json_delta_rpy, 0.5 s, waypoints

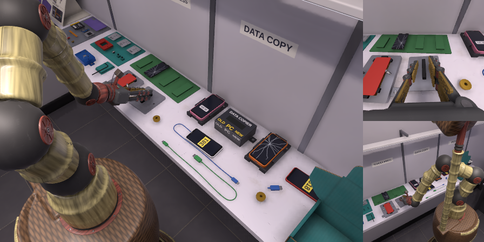R 457 285 951, 82 3 -57, 3 -100 0, 31. Camera 9 -447 1723, 43 49 -75, 71 -70 -5

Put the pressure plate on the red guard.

{"arm": {"position": {"x": -0.7, "y": -0.2, "z": -11.2}, "rotation": {"roll": 0.2, "pitch": 0.0, "yaw": 0.1}, "grip": 0.00}}
